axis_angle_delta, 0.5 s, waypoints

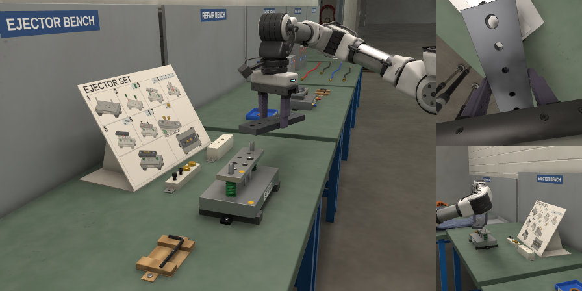R 583 267 171, -1 -1 -100, 97 -23 -1, 56. Base. Camera 158 1130 435, 54 -78 -32, -83 -56 -2

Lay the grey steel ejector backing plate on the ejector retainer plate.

position: -5.9 13.6 -1.0; rotation: 0.01 0.00 1.00 26.9; gripper: 4.6
base: 0.0 0.0 0.0
